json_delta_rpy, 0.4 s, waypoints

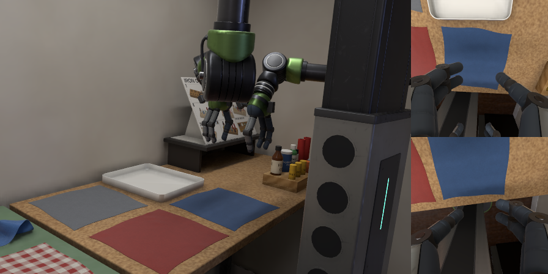R 213 -81 1011, -1 -2 -100, 8 -100 2, 49, tips 0 -34 146, 12 33 146, -12 32 146. L 358 -69 1012, -1 2 -100, 8 -100 -2, 50, tips 0 34 146, 12 -33 146, -12 -33 146. Base. Camera -396 787 1226, 67 -71 -19, -72 -69 6

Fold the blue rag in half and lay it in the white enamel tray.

{"right": {"position": {"x": -0.5, "y": -1.1, "z": 0.0}, "rotation": {"roll": 0.2, "pitch": -0.1, "yaw": 0.0}, "thumb": {"thumb_x": 0.0, "thumb_y": -0.2, "thumb_z": 0.0}, "index": {"index_x": 0.0, "index_y": 0.2, "index_z": 0.0}, "middle": {"middle_x": 0.0, "middle_y": -0.5, "middle_z": 0.1}}, "left": {"position": {"x": -0.4, "y": -1.1, "z": 0.0}, "rotation": {"roll": 0.1, "pitch": 0.0, "yaw": 0.0}, "thumb": {"thumb_x": 0.0, "thumb_y": 0.3, "thumb_z": 0.0}, "index": {"index_x": 0.0, "index_y": 0.4, "index_z": 0.2}, "middle": {"middle_x": 0.0, "middle_y": 0.4, "middle_z": 0.2}}, "base": {"forward": 10.4, "left": 28.6, "turn_left": -1.0}}
